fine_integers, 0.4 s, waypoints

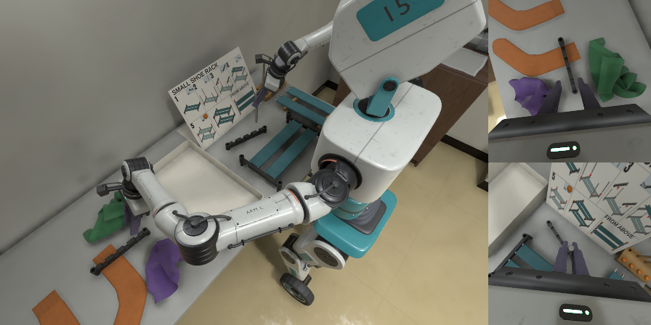R 508 -67 205, 37 22 -90, 50 -86 0, 11. L 502 590 128, 9 40 -91, 98 -22 0, 42. Base. Camera -21 598 960, 39 -43 -81, -76 -65 -2
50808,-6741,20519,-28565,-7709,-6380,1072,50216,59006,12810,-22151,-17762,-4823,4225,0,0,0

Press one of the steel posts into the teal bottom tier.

47302,3442,20519,-27364,-10246,-6107,36,50678,63368,9810,-20782,-19104,-4417,4225,6,-7,2
